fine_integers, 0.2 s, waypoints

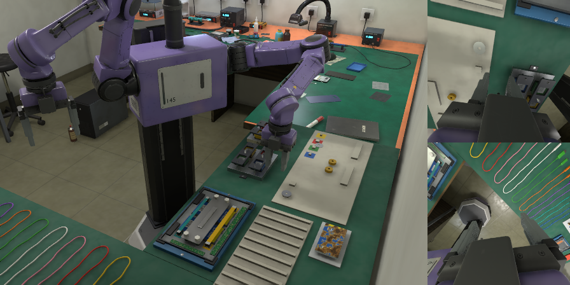R 365 -459 1090, 0 0 -100, 0 -100 0, 94. L 487 136 874, -1 0 -100, -83 -55 1, 41. Base. Camera 1260 -489 1563, -75 40 -53, 47 88 -1
36512,-45927,108957,31410,8,9,9400,48721,13642,87394,27673,-14815,-102,4050,0,0,0

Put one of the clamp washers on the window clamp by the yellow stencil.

36483,-45946,108908,31419,16,6,9400,55944,12737,84994,27688,-14796,-92,4050,-3,-1,2
